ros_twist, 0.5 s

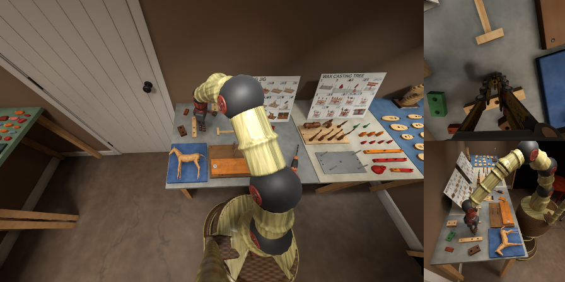R 623 253 27, 0 1 -100, -97 24 0, 12. Base. Head 0 58. Camera 48 195 801, 52 0 -86, 0 -100 0

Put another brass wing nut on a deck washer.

twist: {linear: {x: -0.192, y: -0.040, z: 0.076}, angular: {x: 0.00, y: 0.00, z: 0.18}}
gripper: {position: 0.008}
cmd_vel: {linear: {x: 0.000, y: 0.000}, angular: {z: 0.000}}
head: {pan: 0.00, tilt: 0.00}
